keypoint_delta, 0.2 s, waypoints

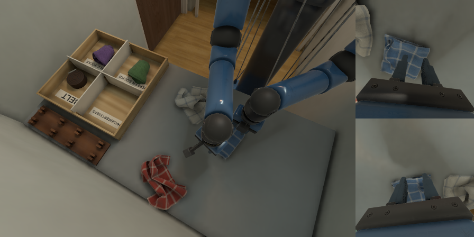R 81 657 155, -1 100 3, -69 -3 72, 37. L 205 657 221, -4 100 0, 84 4 -54, 35. Base. Camera 731, -4 93 37, 100 4 0

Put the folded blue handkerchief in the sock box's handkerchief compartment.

R550510490500500500500500500 L527515505487503494485497506 B500500500
